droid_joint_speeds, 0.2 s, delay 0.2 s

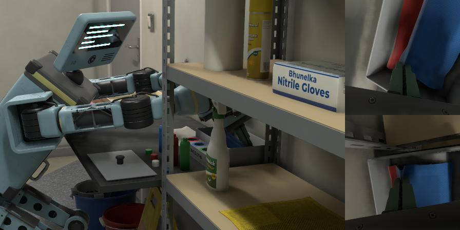R joints 138 15 -88 47 74 -77 100, 798 -184 70, 47 -7 -88, -81 -42 -41, 3. L joints 139 0 -90 53 -105 80 167, 733 -4 69, 47 2 -88, -81 -38 -44, 3. Torso joints 201. Base. Camera 536 -1976 576, 0 98 -22, 100 0 1

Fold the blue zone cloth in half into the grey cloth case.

[-0.08, -0.01, 0.00, -0.03, -0.06, 0.20, 0.00, 1.00, -0.07, -0.01, -0.03, -0.11, -0.04, -0.11, -0.07, 1.00, 0.002, 0.000, 0.000, 0.00]
